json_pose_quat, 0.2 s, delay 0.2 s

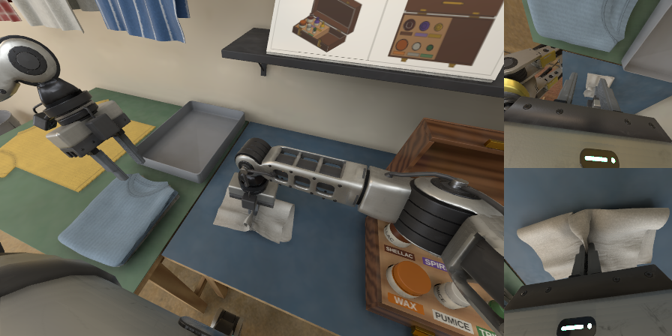R 376 119 14, 1 1 -100, 6 -100 -1, 3. L 287 366 191, -1 -34 -94, 100 0 -1, 39. Base. Head 20 48. Camera 114 27 496, 63 23 -74, 34 -94 0
{"right": {"position": [0.376, 0.119, 0.014], "rotation": [0.003, -1.000, -0.029, -0.003], "gripper": 0.003}, "left": {"position": [0.287, 0.366, 0.191], "rotation": [0.119, 0.696, 0.697, -0.123], "gripper": 0.039}, "base": [0.000, 0.000, 0.000], "head": [0.349, 0.836]}

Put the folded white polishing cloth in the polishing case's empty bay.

{"right": {"position": [0.377, 0.117, 0.028], "rotation": [-0.001, -1.000, -0.028, -0.001], "gripper": 0.005}, "left": {"position": [0.288, 0.366, 0.191]}}
